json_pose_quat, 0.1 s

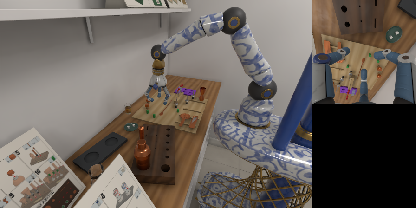R 510 190 188, 1 0 -100, 100 -8 1, 60, tips 0 -46 146, 29 17 135, -30 17 136. Base. Camera 58 852 616, 50 -71 -49, -82 -57 -1
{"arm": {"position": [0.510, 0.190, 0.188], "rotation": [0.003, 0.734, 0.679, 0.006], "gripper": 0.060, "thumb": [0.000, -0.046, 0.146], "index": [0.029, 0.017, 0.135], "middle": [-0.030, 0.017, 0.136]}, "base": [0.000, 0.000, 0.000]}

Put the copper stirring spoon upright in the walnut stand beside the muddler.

{"arm": {"position": [0.522, 0.153, 0.175], "rotation": [0.004, 0.788, 0.616, 0.006], "gripper": 0.039, "thumb": [0.000, -0.034, 0.136], "index": [0.019, 0.011, 0.133], "middle": [-0.020, 0.011, 0.133]}}
